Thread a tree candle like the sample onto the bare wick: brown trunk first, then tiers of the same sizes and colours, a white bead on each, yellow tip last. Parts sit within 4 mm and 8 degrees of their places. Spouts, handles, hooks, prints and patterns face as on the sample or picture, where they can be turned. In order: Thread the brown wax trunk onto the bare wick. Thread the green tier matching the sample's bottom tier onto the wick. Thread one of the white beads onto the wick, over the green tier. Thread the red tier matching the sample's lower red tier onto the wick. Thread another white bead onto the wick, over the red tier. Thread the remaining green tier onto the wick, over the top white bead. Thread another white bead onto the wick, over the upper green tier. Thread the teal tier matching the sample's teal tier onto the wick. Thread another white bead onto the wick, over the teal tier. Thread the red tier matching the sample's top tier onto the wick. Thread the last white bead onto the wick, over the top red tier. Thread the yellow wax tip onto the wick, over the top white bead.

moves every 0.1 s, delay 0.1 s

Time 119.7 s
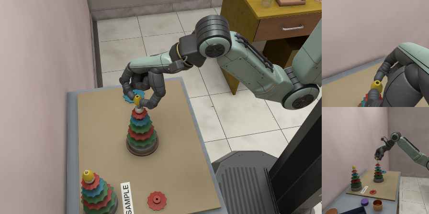C552 R486642367472589465422500562008t523536629i524572631m508554575r487552567e595646383

R501515500
R500512500t500505498i501495498
R499507500t500502499i500498499
Rt500499500i500501500
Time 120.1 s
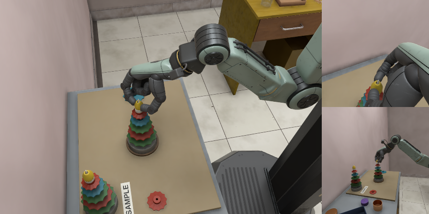C552 R486648367472589465422500562008t523536629i524572631m508554575r487552567e599647384

R500502500
Rt500499500i500501500
R500500500t500499500i500501500
Rt500496500i500503500
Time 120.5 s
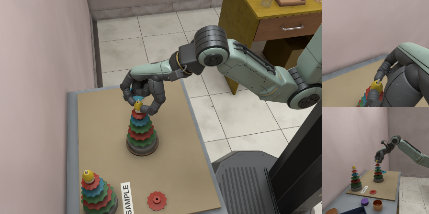C552 R486649367472589465422500562010t523535629i524574631m508554575r487552567e599647384

R500499500t500492501i499509499m500499504r500498504
Rt499491501i498511500m500498508r500498506
R500499500t499496500i499507500m500498509r500499506
Rt499501499m500500507r500499507
